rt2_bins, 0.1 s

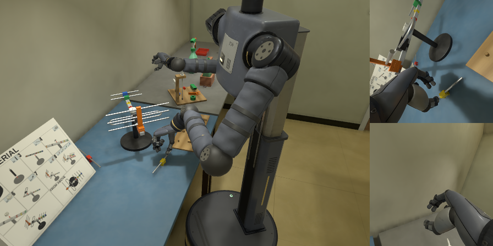R 314 -576 243, 40 -58 -71, 0 -77 64, 28, tips 14 25 125, 23 68 126, 6 68 125, -10 40 66, -22 39 60. L 374 -16 72, 20 24 -95, -77 63 0, 28, tips 15 -25 124, 24 -68 125, 6 -68 125, -10 -40 66, -22 -39 60. Camera 493 863 792, -20 -81 -55, -97 24 0

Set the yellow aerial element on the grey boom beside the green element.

0 128 128 128 128 128 128 180 128 128 128 128 128 128 128 128 128 128 128 128 128 128 128 129 129 121 128 128 128 181 128 128 128 128 128 128 128 128 128 128 128 128 128 128 128
